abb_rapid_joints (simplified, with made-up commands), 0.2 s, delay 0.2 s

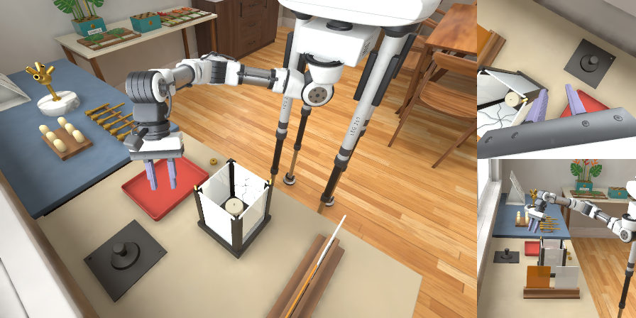R joints 61 97 -73 85 -78 85 -16, 830 -115 219, 29 26 -92, 68 -73 1, 35. Torso joints 537. Base. Camera 995 247 662, -55 -43 -71, -61 79 -1
MoveAbsJ [60.8,97.0,-72.7,85.4,-78.3,85.2,-15.8], v10, fine, tool0;
g_MoveTo 35.1;
Set_torso [537.3];
Set_base [0.0,0.0,0.0];

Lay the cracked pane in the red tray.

MoveAbsJ [65.8,91.9,-64.4,99.5,-63.8,93.4,-30.9], v400, fine, tool0;
Set_base [-0.1,0.0,0.0];
